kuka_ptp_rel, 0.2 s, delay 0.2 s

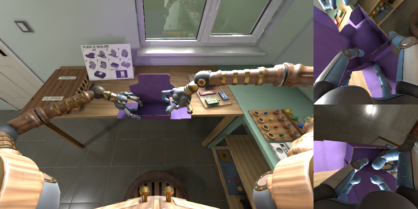R joints 53 96 -110 123 99 -40 -1, 562 -73 949, 2 54 -84, 47 74 48, 16, tips 0 -1 179, 34 0 132, 0 34 132, -34 0 132. L joints 67 70 -107 106 114 -45 21, 620 129 885, 7 -81 -58, -100 -5 -5, 165, tips 0 95 181, 20 0 179, -3 -90 182, -57 -5 180. Torso joints 323. Base. Head 0 52. Camera 112 1 1560, 61 0 -79, 0 -100 0

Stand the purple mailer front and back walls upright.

R: PTP_REL {A1 8.82, A2 -6.09, A3 -0.55, A4 0.53, A5 0.14, A6 -0.05, A7 -18.42}
R: GRIP(15.4)
L: PTP_REL {A1 -0.03, A2 -0.17, A3 -0.09, A4 -0.21, A5 -0.02, A6 -0.02, A7 -0.20}
L: GRIP(149.8)
SET_torso({t1 2.0})
